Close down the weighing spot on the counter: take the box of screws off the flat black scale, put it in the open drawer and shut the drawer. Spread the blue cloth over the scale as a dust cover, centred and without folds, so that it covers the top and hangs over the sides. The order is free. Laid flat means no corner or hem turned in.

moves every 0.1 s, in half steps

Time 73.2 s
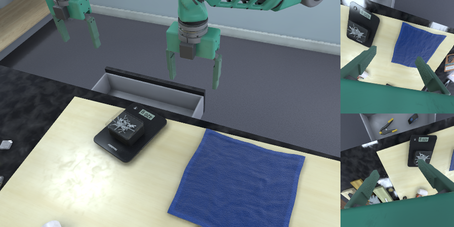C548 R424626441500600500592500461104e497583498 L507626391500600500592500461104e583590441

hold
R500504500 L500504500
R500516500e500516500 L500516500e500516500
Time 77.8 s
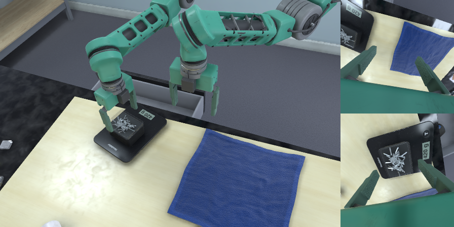C548 R450676406500600500560500580104e500611487 L507651391500600500592500461104e583615441

R497518503500502500500
R497536505500504500500
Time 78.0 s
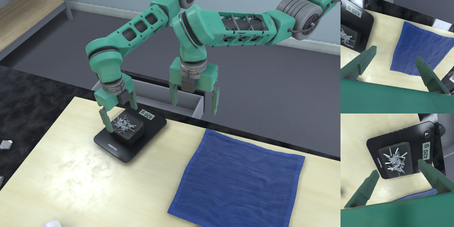C548 R450676406500600500560500580104e500611487 L507651391500600500592500461104e583615441

R499550502500504500500
R500554502
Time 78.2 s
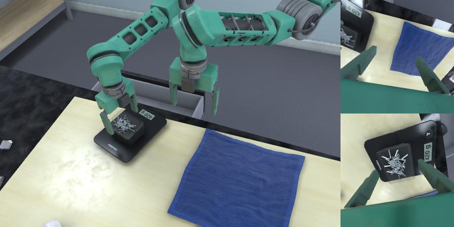C548 R450681407500600500562500579104e500613487 L507651391500600500592500461104e583615441

R500546500500502500500
R500532500
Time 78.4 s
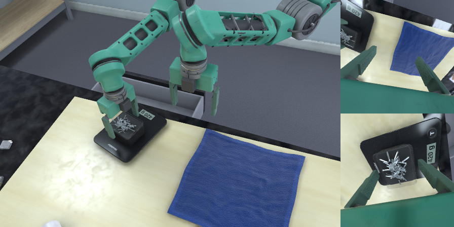C548 R450685407500600500562500578104e499614486 L507651391500600500592500461104e583615441

hold
hold
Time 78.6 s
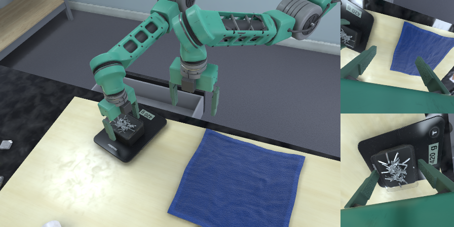C548 R450688407500600500562500578104e499615486 L507651391500600500592500461104e583615441

hold
R500500500500500500474
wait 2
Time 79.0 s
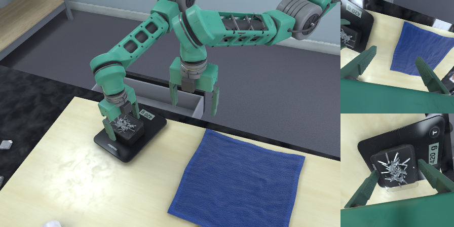C548 R450688407500600500562500578104e499615486 L507651391500600500592500461104e583615441

hold
hold
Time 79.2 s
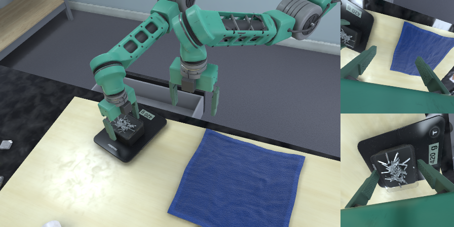C548 R450688407500600500562500578101e499615486 L507651391500600500592500461104e583615441

hold
hold
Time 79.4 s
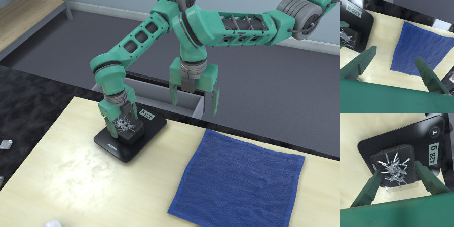C548 R450688407500600500562500578084e499615486 L507651391500600500592500461104e583615441

hold
hold
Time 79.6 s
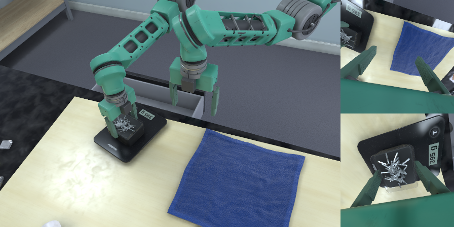C548 R450688407500600500562500578084e499615486 L507651391500600500592500461104e583615441

R498500500500500500492
hold
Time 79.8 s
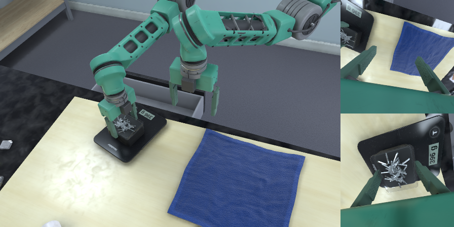C548 R450688407500600500562500578084e499615486 L507651391500600500592500461104e583615441

hold
hold
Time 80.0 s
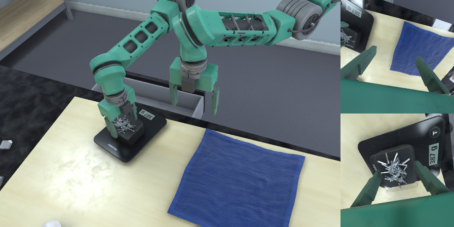C548 R449688407500600500562500578084e499615486 L507651391500600500592500461104e583615441

hold
hold
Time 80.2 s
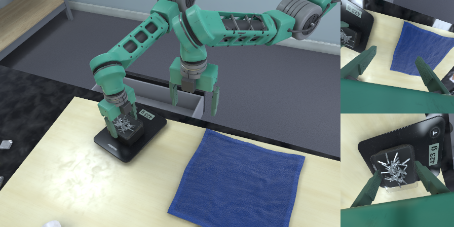C548 R449688407500600500562500578084e499615486 L507651391500600500592500461104e583615441

hold
R500482500500502500500
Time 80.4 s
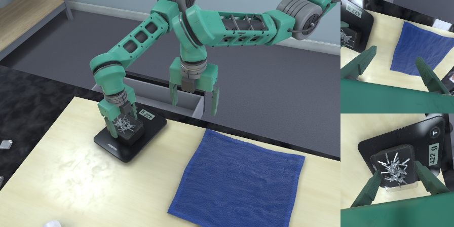C548 R449688407500600500562500578084e499615486 L507651391500600500592500461104e583615441

R500460500500506500500
R500428498498518500500
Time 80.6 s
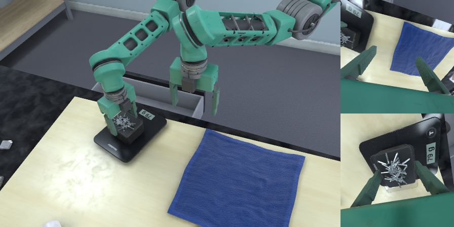C548 R450686407500600500564499577084e499614487 L507651391500600500592500461104e583615441

R499406496498526500500
R500412498500526500500
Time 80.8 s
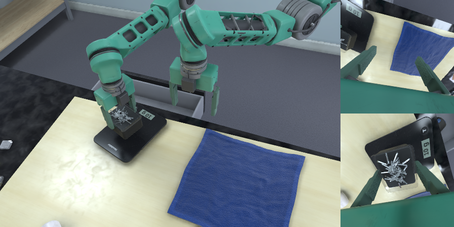C548 R450675407500600500571500570084e500613487 L507651391500600500592500461104e583615441

R500434498500520500500e499476496 Le500502500
R500466498502512500500
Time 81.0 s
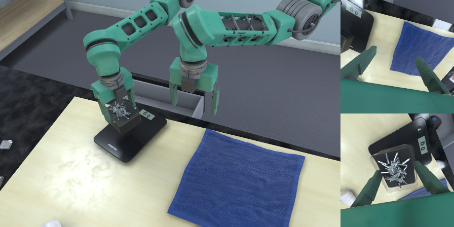C548 R450670407500600500575500566084e500611487 L507651391500600500592500461104e583615441

R500484500
hold
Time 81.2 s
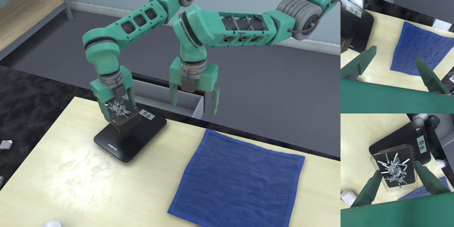C548 R450669407500600501576499565084e500610487 L507651391500600500592500461104e583615441

hold
hold
B497497495
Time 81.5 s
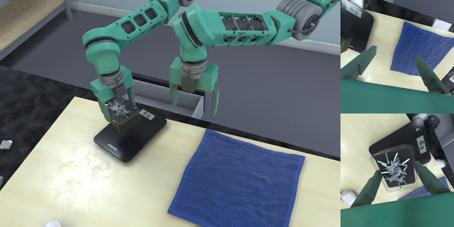C548 R450669407500600501576500565084e500610487 L507651391500600500592500461104e583615441

B488488482
R497498503 B477477464
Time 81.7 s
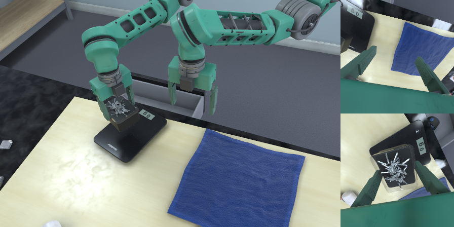C548 R448669410500600500577500564084e499610490 L505651394500600500591500459104e581615443

B468469451
B466467448
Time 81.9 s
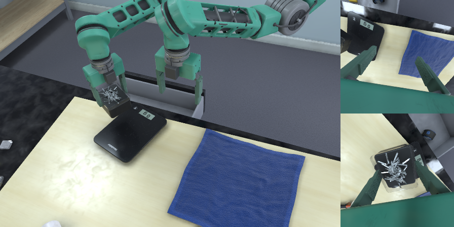C548 R438669428500600501582500558084e495610504 L494651408500600500588500453104e574615450

B471472457
B482483472
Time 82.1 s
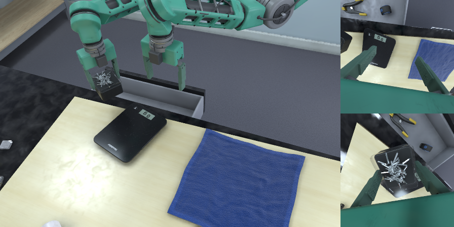C548 R431669447500600500585499552084e493610517 L485651423500600500585500447104e568615459

hold
hold
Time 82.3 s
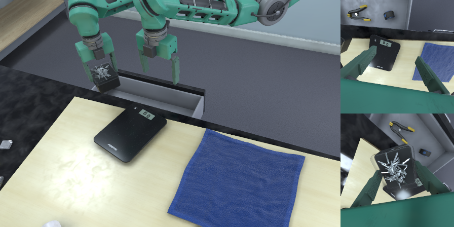C548 R429669453500600501586500550084e493610522 L483651427500600500583500445104e567615461

hold
hold
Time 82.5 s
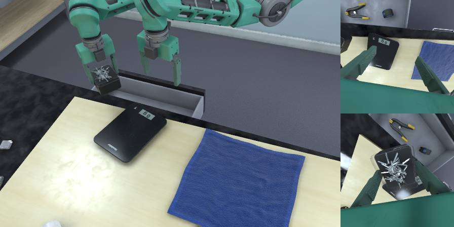C548 R430669450500600500586500551084e493610521 L484651425500600500584500445104e567615461

hold
hold
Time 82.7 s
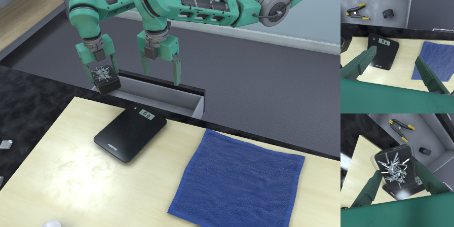C548 R430669451500600501586499551084e493610521 L484651425500600500584500445104e567615461

hold
R510500508500506500500
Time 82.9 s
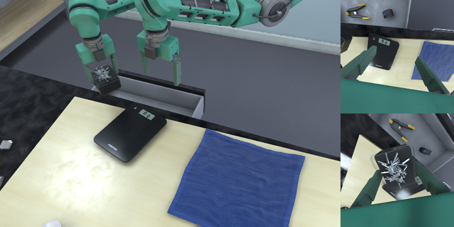C548 R430669451500600500586500551084e493610521 L484651425500600500584500445104e567615461

R521504517500514500500
R541512531500526500500
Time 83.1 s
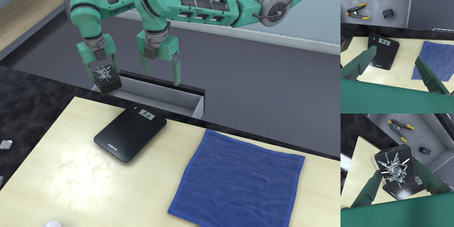C548 R431669451500600500587500549084e494611522 L484651425500600500584500445104e567615461

R554514542500536500500
R562516549500542500500
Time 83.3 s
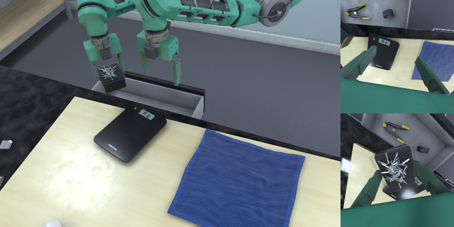C548 R436671456500600500593500537084e499613527 L484651425500600500584500445104e567615461

R564518552500544500500
R564520552500544500500
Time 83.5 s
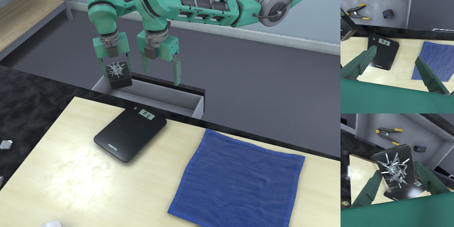C548 R442673461500600500597500523084e504615532 L484651425500600500584500445104e567615461

R566522552502542500500
R566532552501542498500
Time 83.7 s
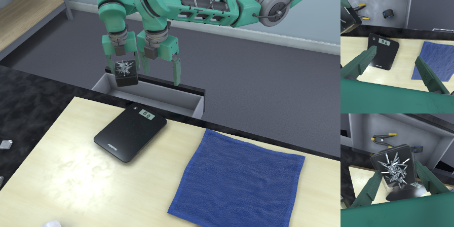C548 R449675466500600500600500509084e509617538 L484651425500600500584500445104e567615461

R564546550501542498500
R554574542500536500500e542516551
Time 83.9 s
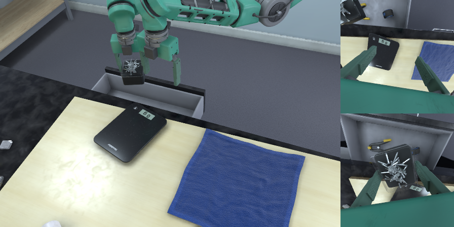C548 R455679470500600501600500495084e514619544 L484651425500600500584500445104e567615461

R539598532500526500500e530516538
R523616517500514500500
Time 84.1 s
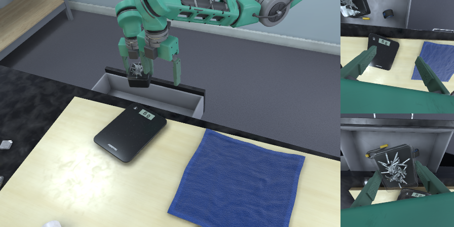C548 R459688474500600501599500486084e517620548 L484651425500600500584500445104e567615461

R508614506
R500590500
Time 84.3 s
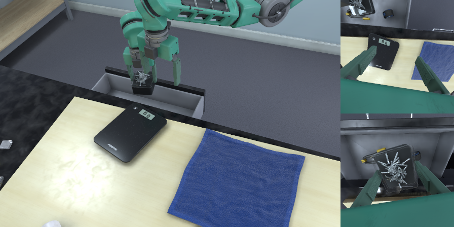C548 R461700475500600501599500483084e517623548 L484651425500600500584500445104e567615461

R498562499
R498530500
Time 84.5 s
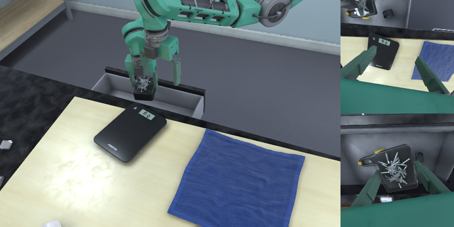C548 R460707475500600501599500483084e517624548 L484651425500600500584500445104e567615461

hold
R498498499
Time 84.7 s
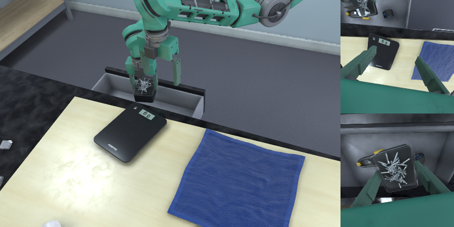C548 R460708475500600500599500483084e517625548 L484651425500600500584500445104e567615461

hold
hold
hold
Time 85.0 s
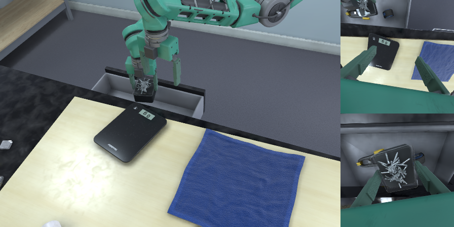C548 R460708475500600501599500483084e517625547 L484651425500600500584500445104e567615461

R498516500
R498538500
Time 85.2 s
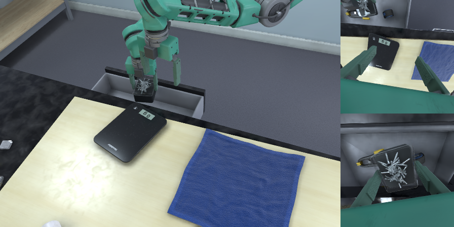C548 R460709475500600500599500483084e517625547 L484651425500600500584500445104e567615461

R497570503
R497588503
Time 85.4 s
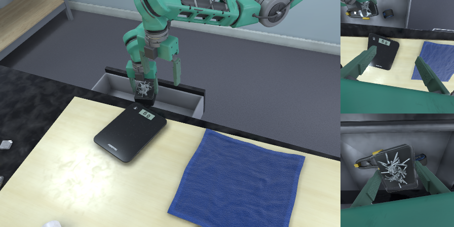C548 R460713475500600501599500483084e516626546 L484651425500600500584500445104e567615461

R497602503
R498600500
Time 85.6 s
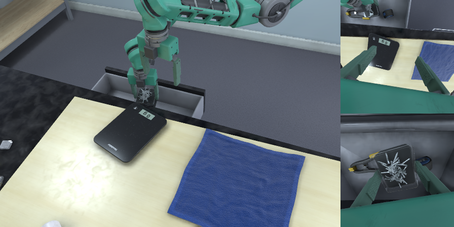C548 R460725475501600501599500483084e514629544 L484651425500600500584500445104e567615461

R500586500
R500566500
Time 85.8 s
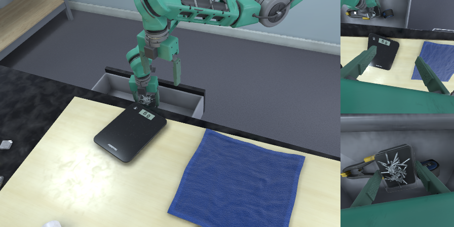C548 R460734475501600501599500483084e512631542 L484651425500600500584500445104e567615461

R500546500
R500528500
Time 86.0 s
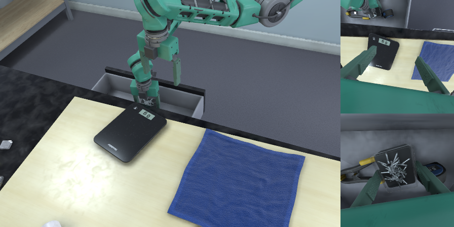C548 R460739475500600501599500483084e511632541 L484651425500600500584500445104e567615461

R500512498
hold
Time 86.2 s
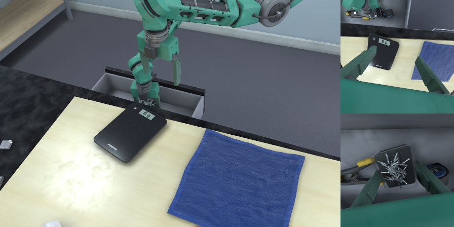C548 R460741475500600500599500483084e511632540 L484651425500600500584500445104e567615461

R500502502
hold
hold
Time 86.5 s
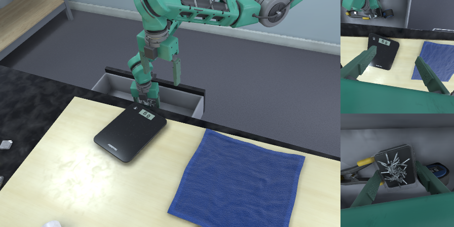C548 R460741475500600500599500483084e511632540 L484651425500600500584500445104e567615461

R500498500
hold
hold
hold
R500498500
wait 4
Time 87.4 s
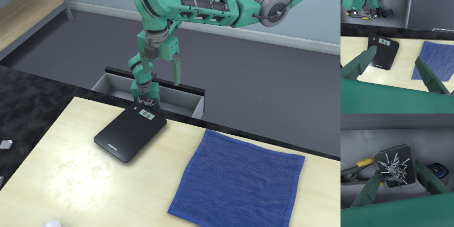C548 R460741475500600500599500483084e511632540 L484651425500600500584500445104e567615461

R500500498500500500511
hold
hold
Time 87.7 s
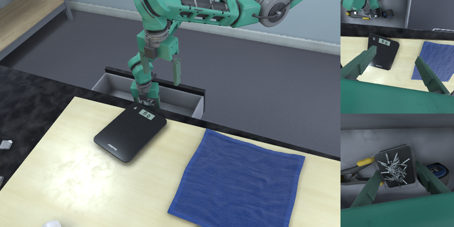C548 R460741475500600500599500483084e511632540 L484651425500600500584500445104e567615461

R500500500
hold
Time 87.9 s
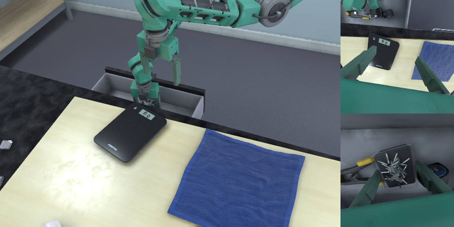C548 R460741475500600500599500483091e511632540 L484651425500600500584500445104e567615461

hold
hold
hold
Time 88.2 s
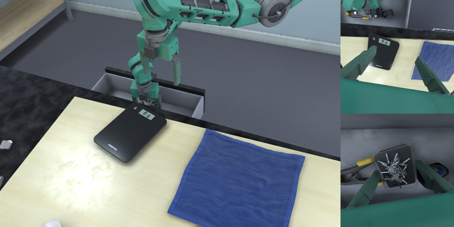C548 R460741475500600500599500483095e511632540 L484651425500600500584500445104e567615461

R500492502
R500476502
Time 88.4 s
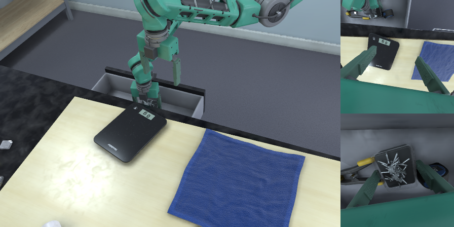C548 R460740475500600500599500483095e511632540 L484651425500600500584500445104e567615461

R500446500
R500414498
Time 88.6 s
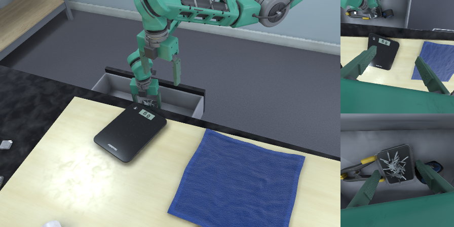C548 R460734475500600500599500483095e512631542 L484651425500600500584500445104e567615461

R501394506500500500497
R505388519500498500500
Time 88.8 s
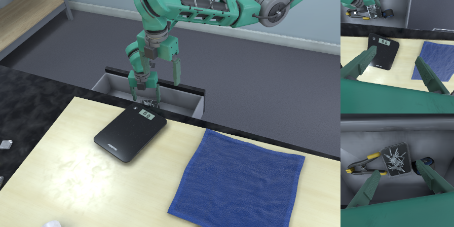C548 R460724476500600500599500483095e515629545 L484651425500600500584500445104e567615461

R514408546502492500484
R523438575502486500500
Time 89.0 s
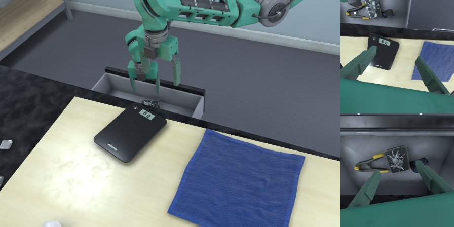C548 R461715480500600500599500486088e518627549 L484651425500600500584500445104e567615461

R533470601501480498474
R538490618500478498500e580484573 Le500498500
